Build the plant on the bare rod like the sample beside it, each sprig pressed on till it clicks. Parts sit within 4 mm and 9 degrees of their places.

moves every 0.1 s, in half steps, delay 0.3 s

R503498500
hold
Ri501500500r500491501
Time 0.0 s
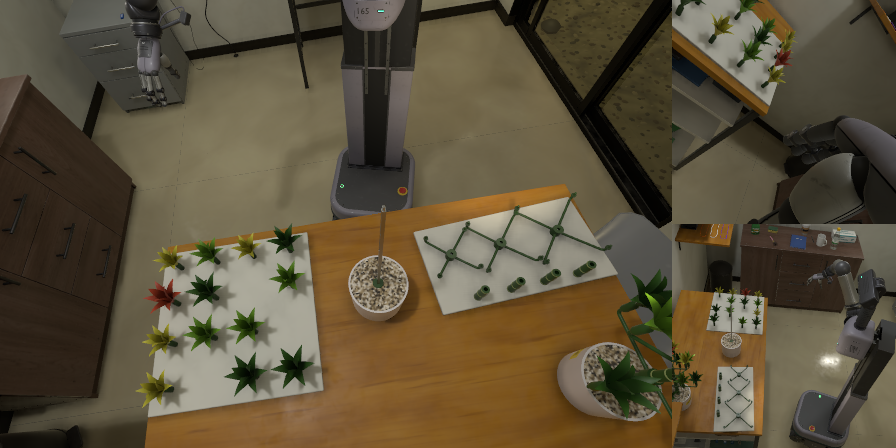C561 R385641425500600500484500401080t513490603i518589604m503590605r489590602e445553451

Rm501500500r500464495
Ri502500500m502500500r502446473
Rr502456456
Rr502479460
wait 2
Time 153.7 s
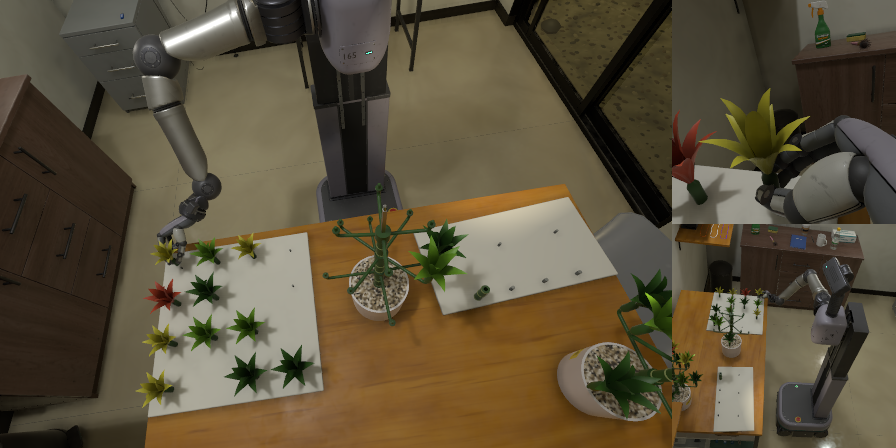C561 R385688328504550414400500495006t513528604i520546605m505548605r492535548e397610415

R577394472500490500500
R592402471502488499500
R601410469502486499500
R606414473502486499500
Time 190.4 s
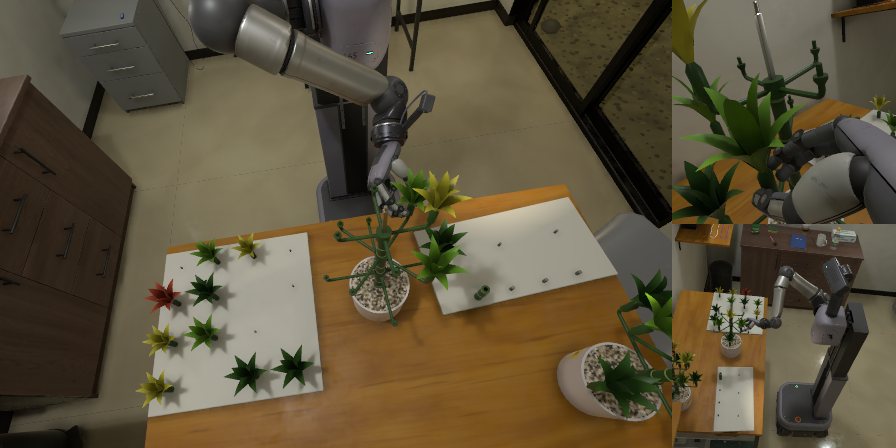C561 R523630325554550432422500437018t513524604i520554605m505555606r491535549e455572374

R490502539r500500502
R503524546500498500500
R522548551499496498500
R535568554499494498500e553542474
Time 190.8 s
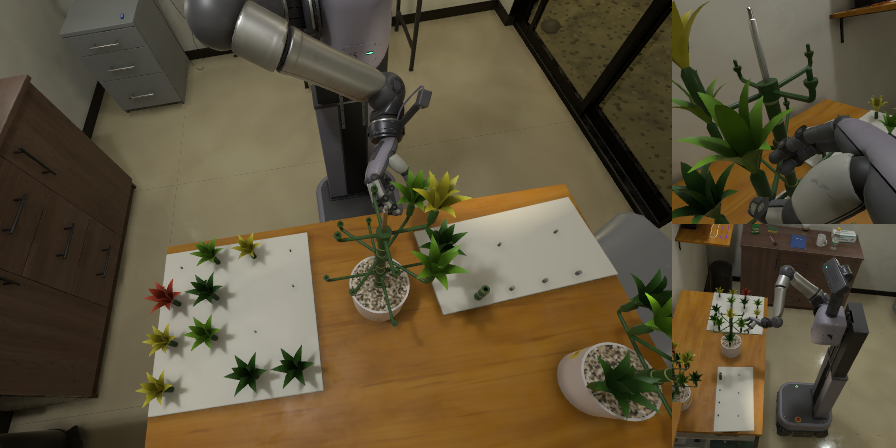C561 R521629328554550432422500437033t512516604i520562606m505563606r491534555e453570375

R548586554498490497500e572562469
R557600550496488495500
R567608526495482497500
R571608500493478495500
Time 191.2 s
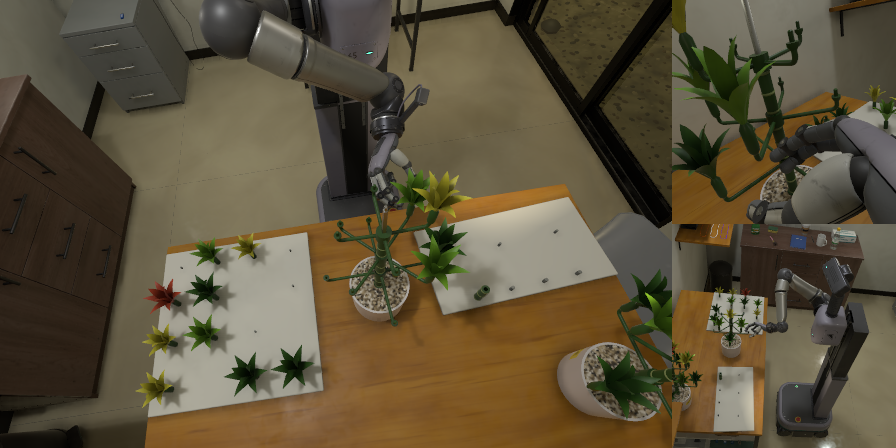C561 R526640337557549434424500435035t512516604i520563606m505564606r492534555e461576371

R568598467493474495500
R561584445494472492500
R551566435491474489500
R541558432489474486500
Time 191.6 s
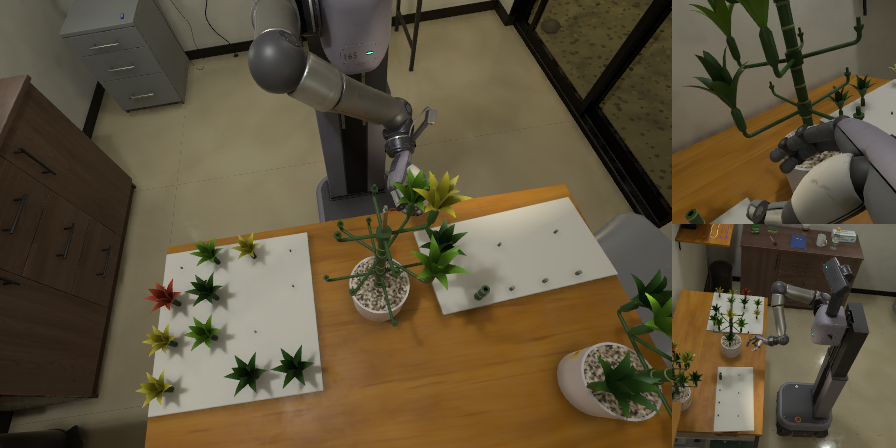C561 R538658339566545440433500426035t512516604i520563606m505564606r492534555e475590367

R539560423490472485500
R542568411493470488500
R543572405497470492500
R541570409498472497500
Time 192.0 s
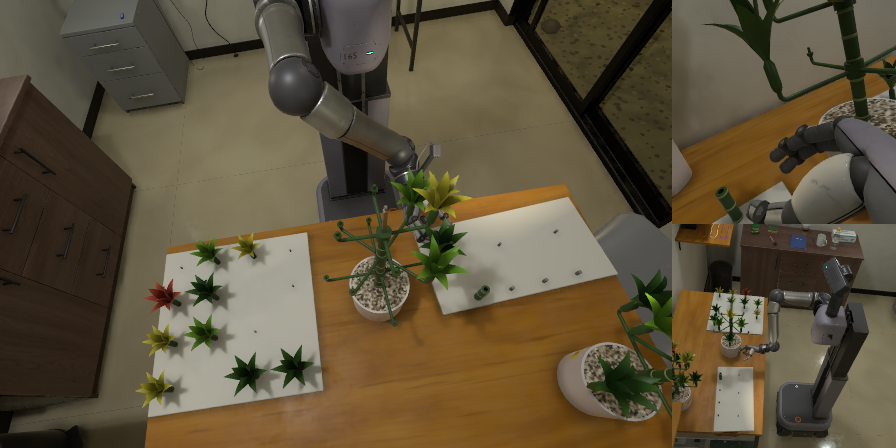C561 R547670327578536449445500416035t512516604i520563606m505564606r492534555e478601366

R533554428499478498500
R527538451499484498500
R516518472
hold
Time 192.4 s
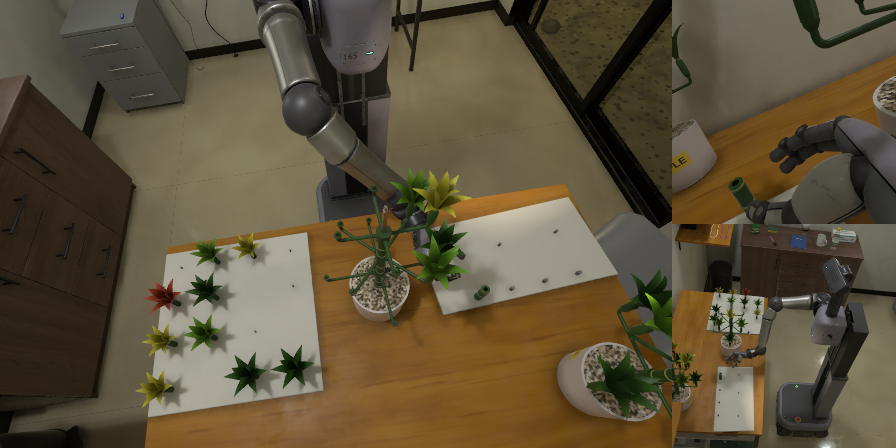C561 R554681314587532461459500409035t512516604i520563606m505564606r492534555e480611367

R500500497
hold
hold
hold
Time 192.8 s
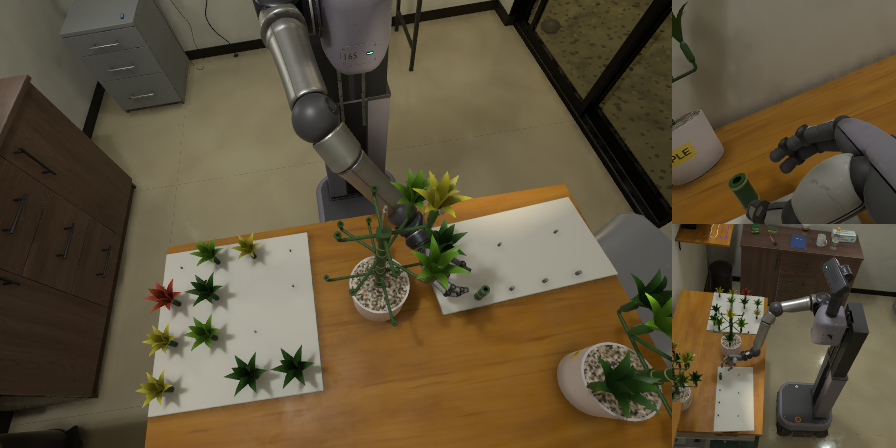C561 R557684309589531466464500407035t512516604i520563606m505564606r492534555e483618368

hold
R500496500
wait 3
R516506495
R531514488
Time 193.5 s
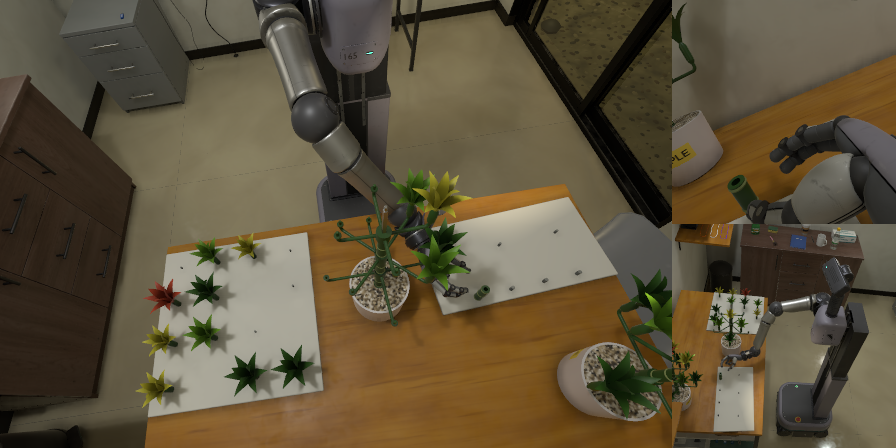C561 R557684309589531465464500407035t512516604i520563606m505564606r492534555e483618368

R543520484
R545520483
R537516486
R528512491
R516506495
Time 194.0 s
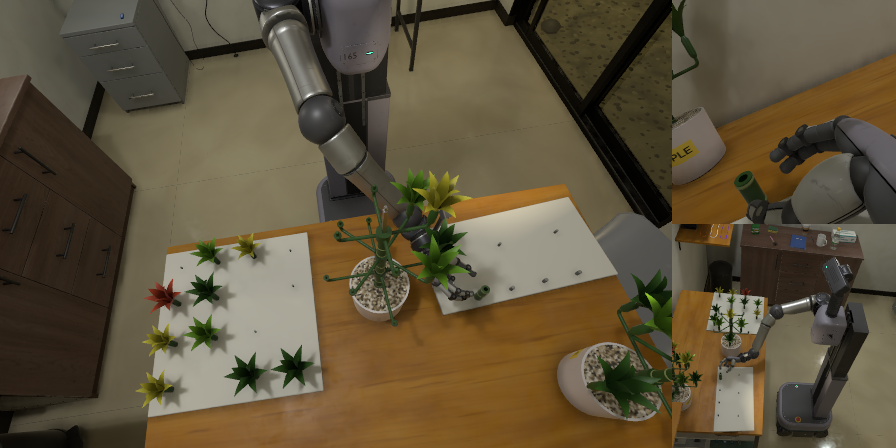C561 R562687306589531466464500407035t512516604i520563606m505564606r492534555e488624371

hold
hold
R501498502t500505500i499495500m500495500
Ri499494500m500494500
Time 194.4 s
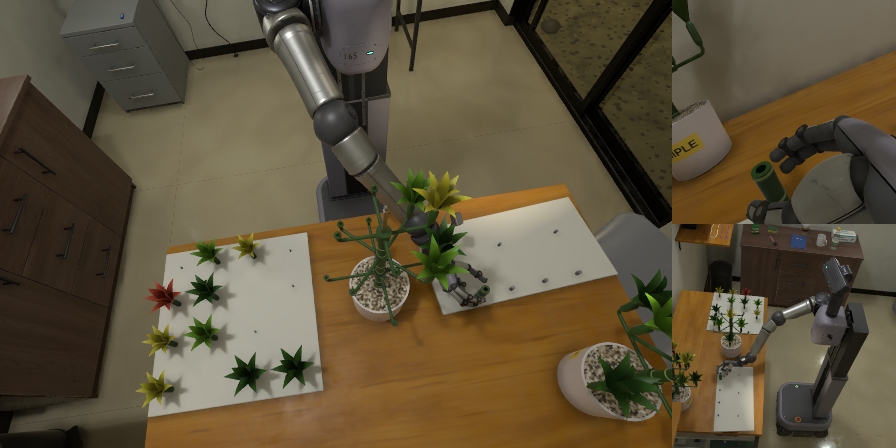C561 R566689304589531466464500407035t512516604i520563606m505564606r492534555e492628375

Rt500505500i500494500
Rt500504500i500494500m500494500
Rt500504500i500494500m500494500
Rt500504500i500494500m500494500
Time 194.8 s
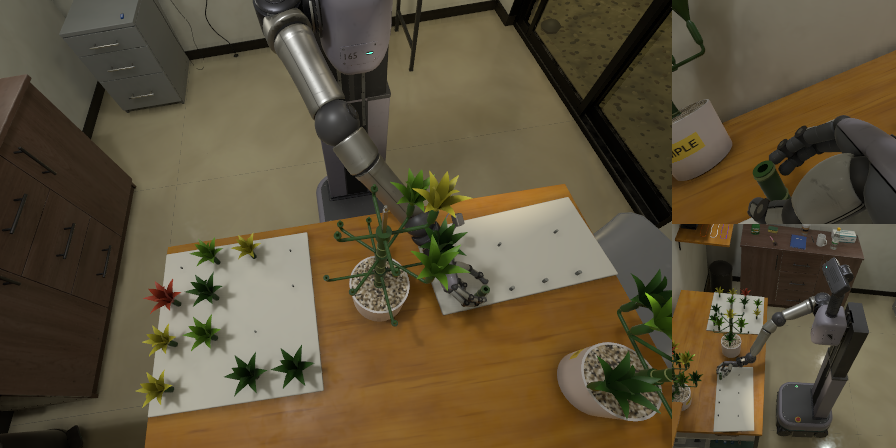C561 R567689304589531465464500407026t512519604i520558606m505559606r492534555e492628375

Rt500504500i500494500m500494500
Rt500504500i500494500m500494500
Rt500499500i500493499m500499499
Rt500504499i500498499m500498498
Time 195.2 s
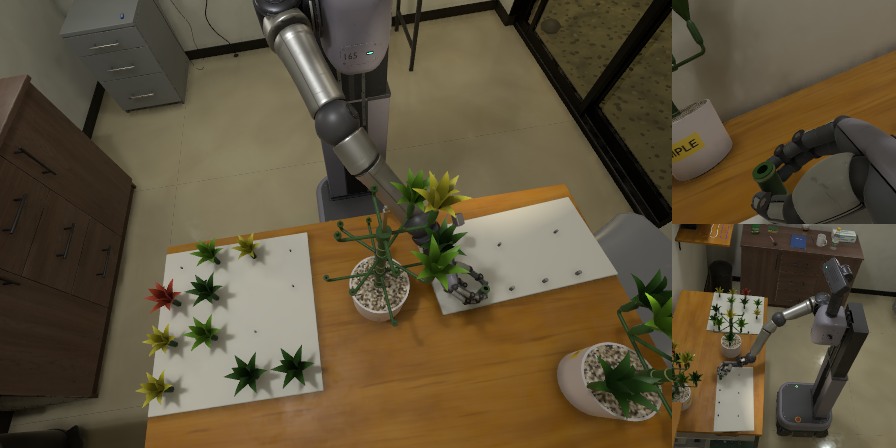C561 R567689304589531465464500407016t513524604i520552606m505553606r492534555e492628375

Rt501509497i499497498m499496497r500500498
Rt501512497
R500496503m500496499r500500497
R500480503t501509498i499496499
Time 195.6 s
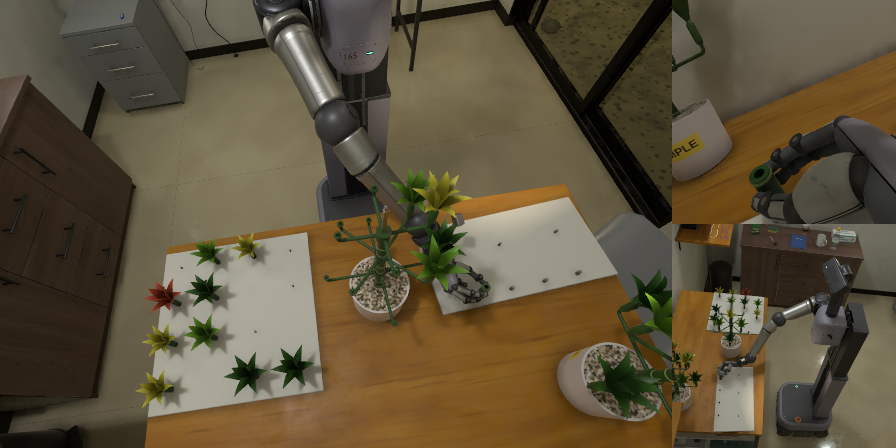C561 R567689304589531465464500407014t512523605i520548606m506550605r492534555e492628375

R500462503m500495499r500500498
R501448502r500500498
R501446502
R500462500m500495498r500500498
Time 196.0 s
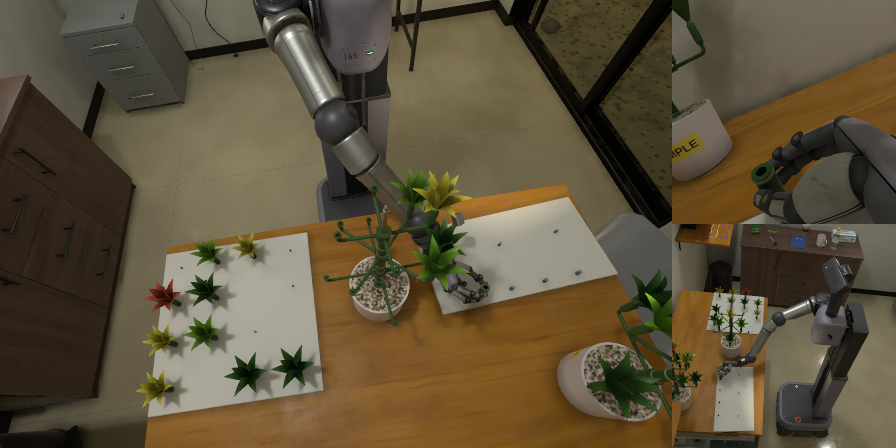C561 R567687304589531465464500407012t512525604i520549605m506551605r492534552e491626373

hold
Rr500501498
R500498503
hold
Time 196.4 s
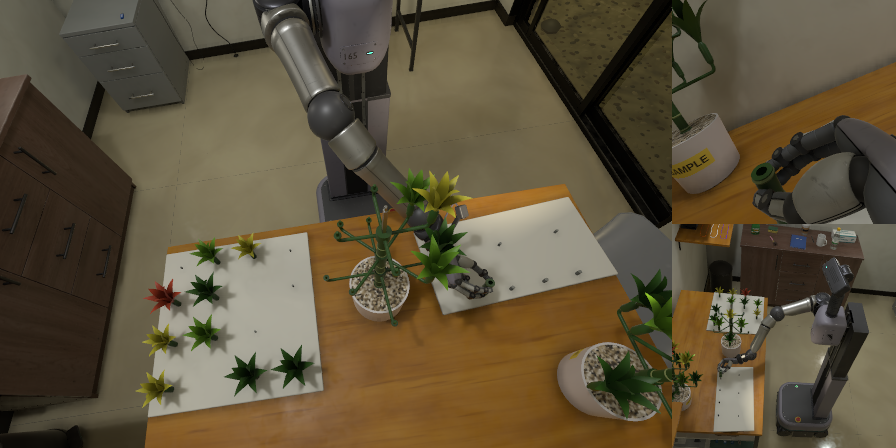C561 R567680304589531465464500407012t513525604i520549606m506550606r492534550e490619371

Rr500501499
R500494503
R500480510500502500500
R498460520500504500500
R494434538500508500500r500501499
R490412551500510500500
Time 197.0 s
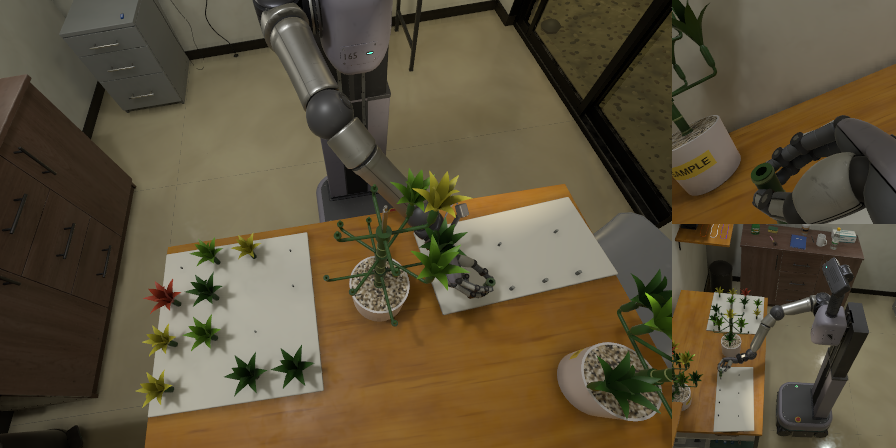C561 R567679305589531466464500407012t513525604i520549606m506550606r492535548e489619371

R489396564500514500500
R488388568500516500500
R486386572501516502500
R482384570501516502500
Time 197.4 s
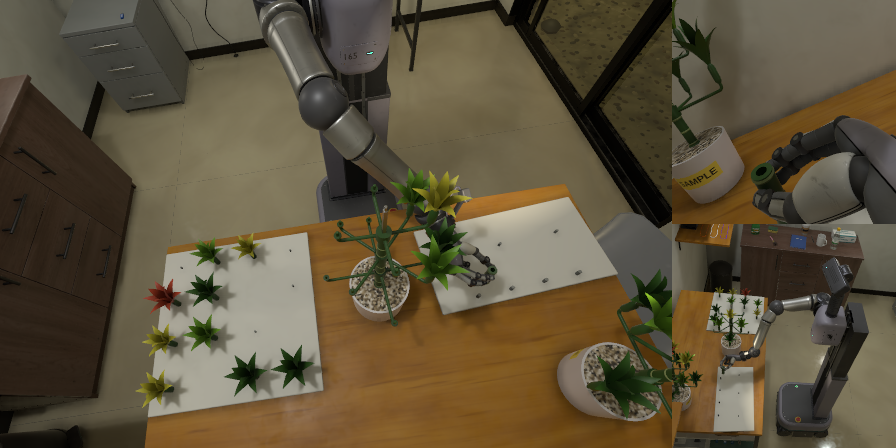C561 R565668311587531461459501409012t513525604i520549606m506550606r492536547e486603368

R479384570501514502500
R475384568500514500500
R469384565500514500500
R464382561500514500500
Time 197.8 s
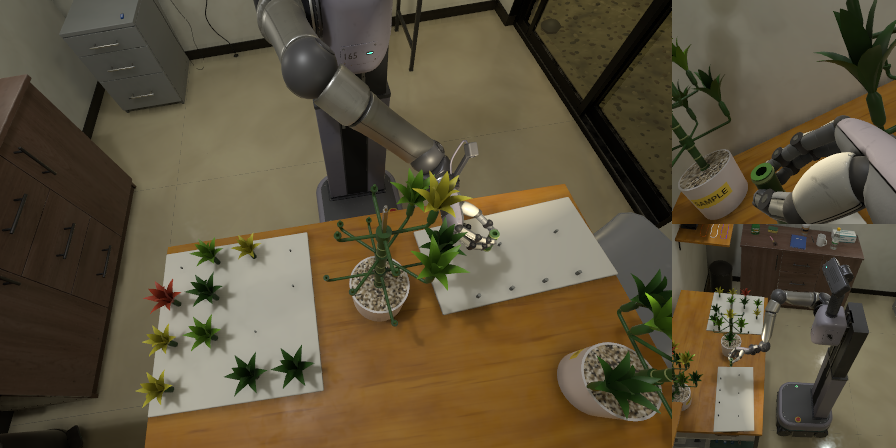C561 R562648323582532453450501413012t513525604i520549606m506550606r492536547e483585370

R458382556501514502500
R450384550501512502500
R442386543504512502500
R436388535504510502500
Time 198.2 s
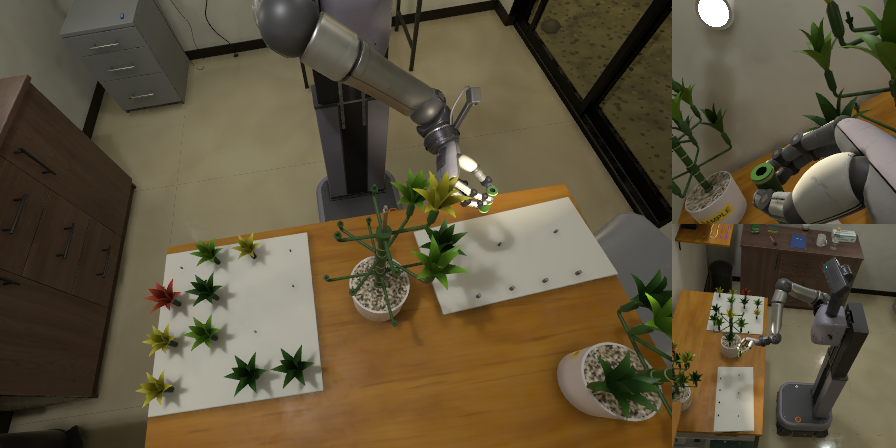C561 R556628333578532446443501418012t513525604i520549606m506550606r492536547e476569375

R428390521503510500500
R422396505501510502500
R415406483500512500500
R410416464501512502500
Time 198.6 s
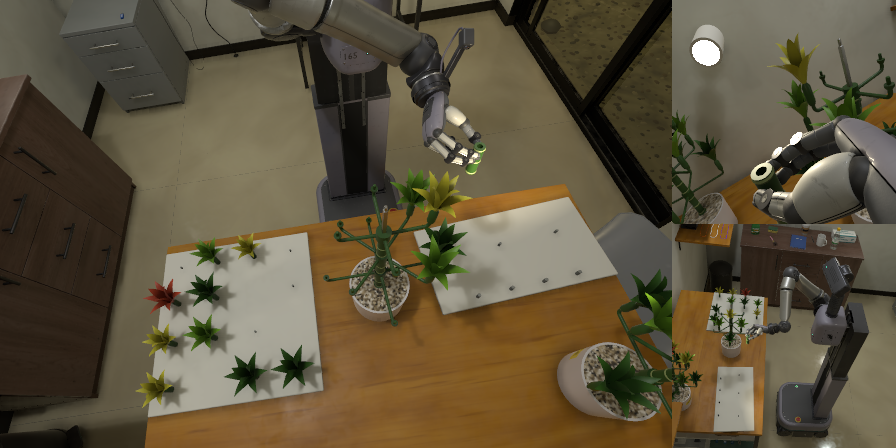C561 R546608340574534442438502422012t513525604i520549606m506550606r492536547e462557384

R407432443502512499500
R409444429501510502500
R410454418500510500500
R414460413500510500500e437528507
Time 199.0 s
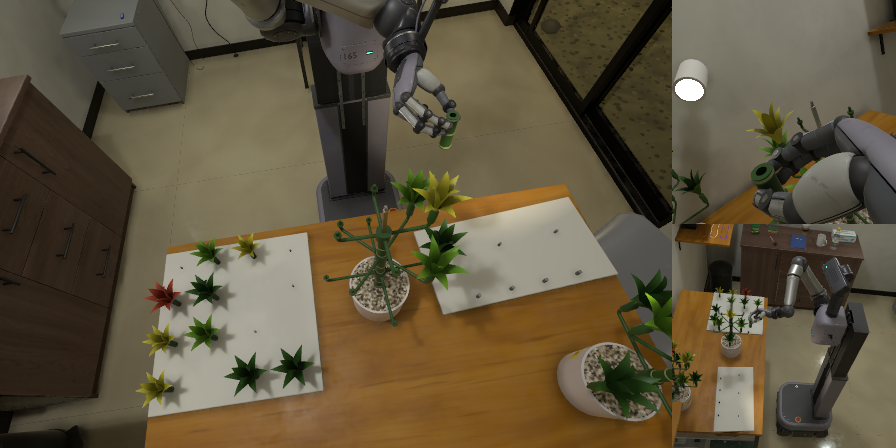C561 R530592337569535437432502426012t513525604i520549606m506550606r492536547e445554391

R421468412500510500500
R432478416500508500500
R448486431500506500500
R466492448500504500500
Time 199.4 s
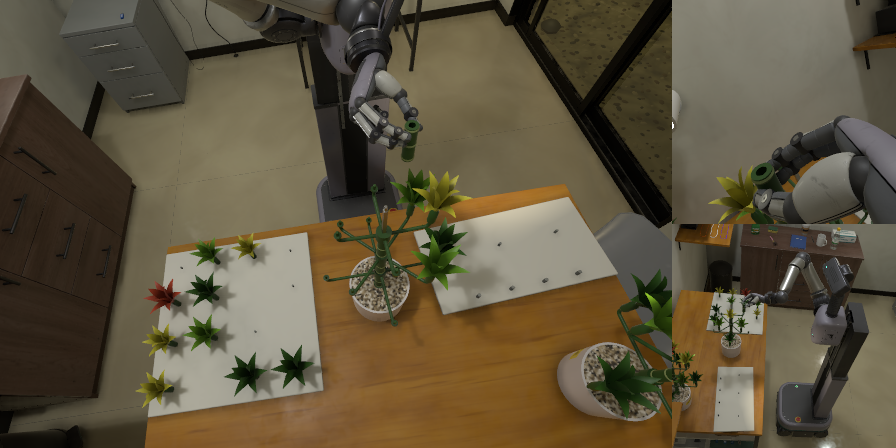C561 R514584322566535433428503430012t513525604i520549606m506550606r492536547e433558393

R485498471
R496498488
hold
hold
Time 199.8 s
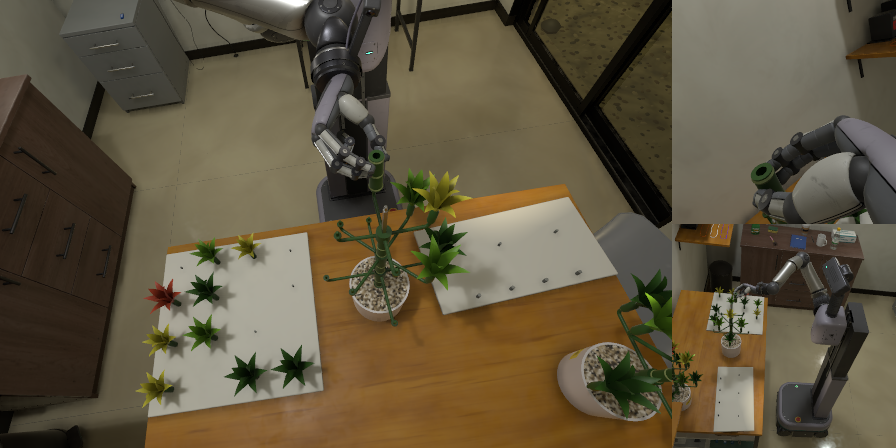C561 R505582311564536432426503433012t513525604i520549606m506550606r492536547e430560392

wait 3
R507500502
Rt499509498i500496499m499494497
hold
hold
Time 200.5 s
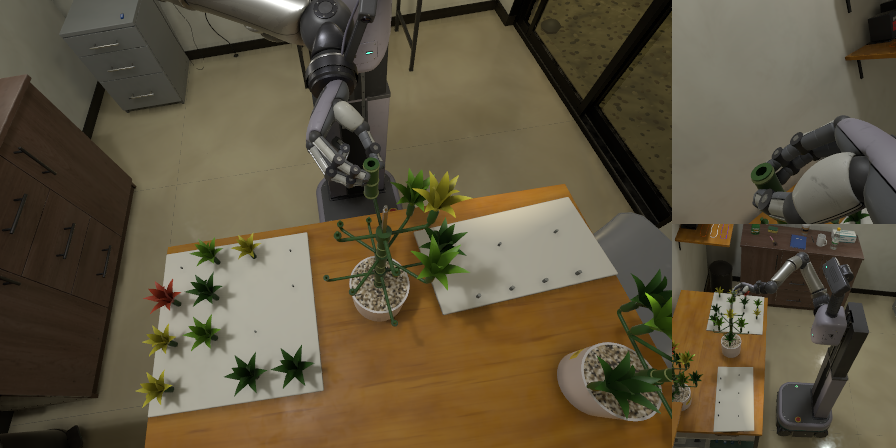C561 R505582309563535431426503433012t513525604i520549606m506550606r492536547e430561392

R502498503
hold
R504498502
R510502497
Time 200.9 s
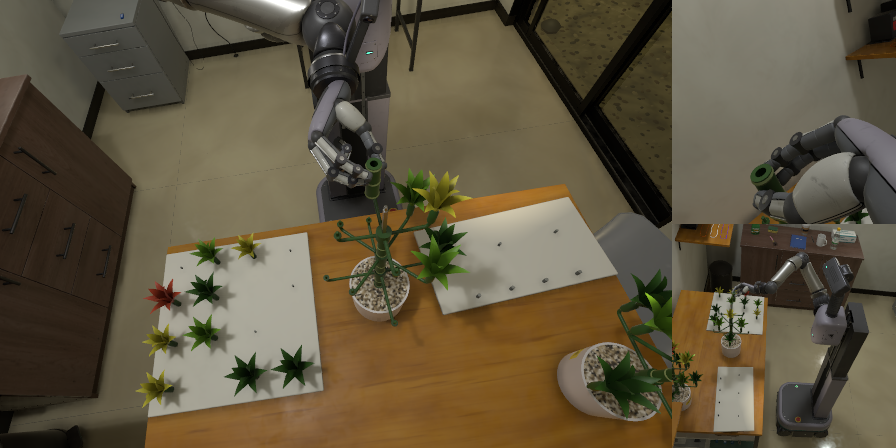C561 R505582309563535431426503433012t512524605i520549606m505550605r492536547e431560392

R518504491
R521508488499500498500
R521508488500500497500
R517508492
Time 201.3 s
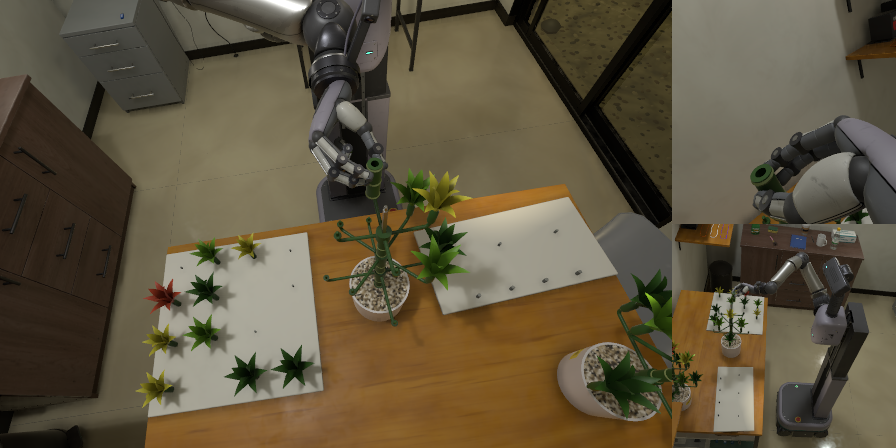C561 R506582309563535431426503433012t512524605i520548606m505550605r492536547e431560392

R512506496t501509497i499497499m500495498
R507508499
R504510499
R503512500
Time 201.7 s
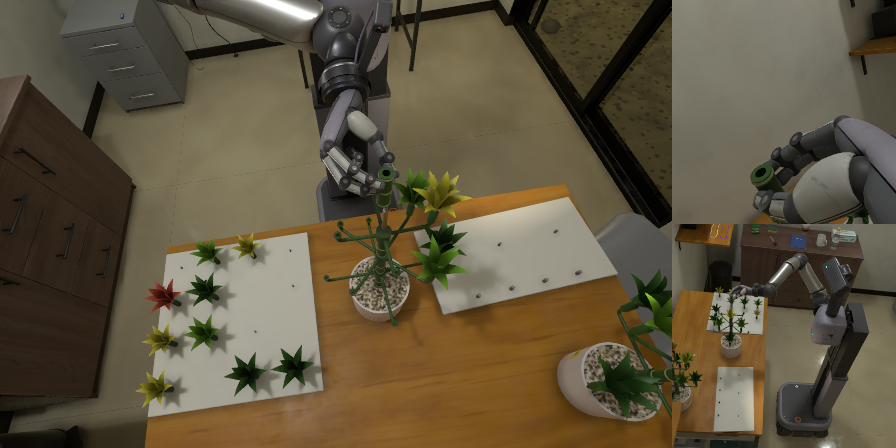C561 R509583307564535431426504433012t512524605i520548606m505550605r492536547e434560389

R501514502
R502516503
R502518503
R502518503
